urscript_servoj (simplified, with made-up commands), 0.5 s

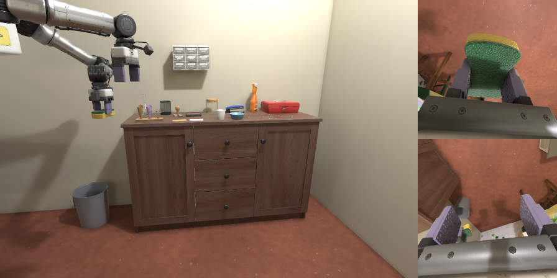R joints 80 -2 -86 51 -100 87 -127, 627 54 1064, 0 0 -100, 0 -100 0, 94. L joints 39 50 -69 118 53 -87 151, 383 226 912, 0 0 -100, 100 -4 0, 46. Torso joints 542. Base. Camera 1066 -717 1067, -17 95 -27, 99 17 0
right: servoj([1.4031, -0.0410, -1.5094, 0.8895, -1.7439, 1.5183, -2.2120])
right: rq_move(0)
left: servoj([0.6782, 0.8734, -1.2034, 2.0624, 0.9263, -1.5164, 2.6295])
left: rq_move(131)
set_torso([0.542])
set_base([0.000, 0.000, 0.0000])

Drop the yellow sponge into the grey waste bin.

right: servoj([1.4002, -0.0414, -1.5055, 0.8895, -1.7488, 1.5193, -2.2118])
left: servoj([0.6772, 0.8736, -1.2038, 2.0619, 0.9252, -1.5148, 2.6290])
left: rq_move(137)
set_torso([0.489])
